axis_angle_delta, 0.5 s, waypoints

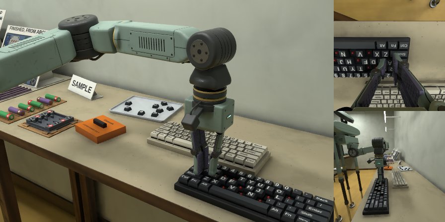R 651 -267 51, 0 0 -100, -26 96 0, 14. Base. Camera 190 -694 436, 59 71 -39, 77 -64 -1

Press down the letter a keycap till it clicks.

position: 0.0 0.3 0.1; rotation: 0.93 0.09 0.35 1.5; gripper: 2.9
base: 0.0 0.0 0.0
